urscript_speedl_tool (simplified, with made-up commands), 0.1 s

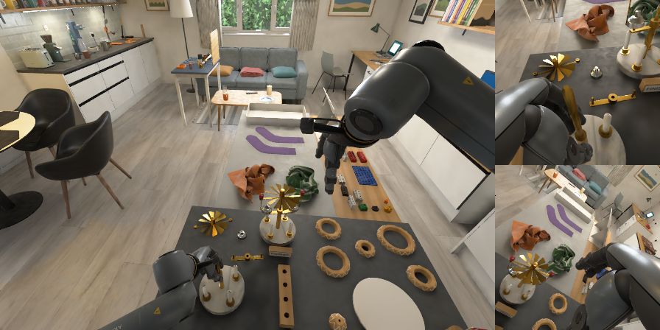R 174 307 378, 0 100 0, 17 0 98, 96, tips 17 -13 122, 29 106 123, 6 107 125, -18 107 121. L -89 671 331, 45 89 -8, 23 -21 -95, 25, tips 17 -26 123, 25 -67 124, 6 -67 125, -13 -41 66. Base. Camera 792, 0 62 79, 100 0 0

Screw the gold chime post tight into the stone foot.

right: speedl(in_tool([0.000, 0.000, 0.000, 0.00, 0.00, 0.00]), a=5)
right: rq_move(0)
right: set_thumb([0.000, 0.000, 0.000])
right: set_index([0.000, 0.000, 0.000])
right: set_middle([0.000, 0.000, 0.000])
right: set_ring([0.000, 0.000, 0.000])
left: speedl(in_tool([0.000, 0.000, 0.000, 0.00, 0.00, 0.00]), a=5)
left: rq_move(195)
left: set_thumb([0.000, -0.020, 0.000])
left: set_index([0.001, 0.024, 0.000])
left: set_middle([0.000, 0.030, 0.000])
left: set_ring([0.000, 0.000, 0.000])
set_base([0.000, 0.000, 0.00])
